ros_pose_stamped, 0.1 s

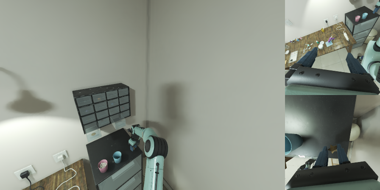R 129 -671 48, 15 -8 -99, -50 -86 0, 31. L 231 248 399, 52 -61 -60, -85 -37 -37, 94. Camera -32 -92 776, 13 -92 -37, -99 -14 0
right_pose: {position: {x: 0.1291, y: -0.6709, z: 0.0476}, orientation: {x: 0.962, y: -0.260, z: 0.082, w: 0.021}}
right_gripper: {position: 0.0310}
left_pose: {position: {x: 0.2313, y: 0.2475, z: 0.3989}, orientation: {x: 0.701, y: -0.556, z: 0.439, w: 0.085}}
left_gripper: {position: 0.0940}

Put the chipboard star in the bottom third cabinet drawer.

right_pose: {position: {x: 0.1298, y: -0.6664, z: 0.0970}, orientation: {x: 0.945, y: -0.273, z: 0.171, w: 0.045}}
right_gripper: {position: 0.0282}
